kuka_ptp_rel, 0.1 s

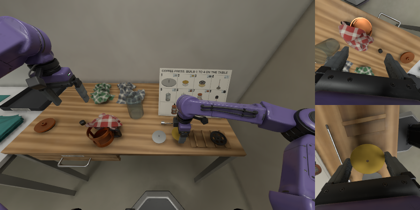R joints 104 44 77 118 -52 -100 13, 423 -120 900, 0 0 -100, -100 0 0, 86. L joints 148 64 58 101 -12 -136 96, 440 340 1123, 0 0 -100, -18 98 0, 94. Torso joints 684. Base. Head 0 45. Camera 132 0 1403, 71 0 -71, 0 -100 0

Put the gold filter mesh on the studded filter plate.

R: PTP_REL {A1 0.01, A2 0.06, A3 -0.02, A4 0.02, A5 -0.01, A6 0.03, A7 -0.05}
R: GRIP(82.8)
L: PTP_REL {A1 0.00, A2 -0.05, A3 0.01, A4 0.00, A5 0.01, A6 0.02, A7 0.02}
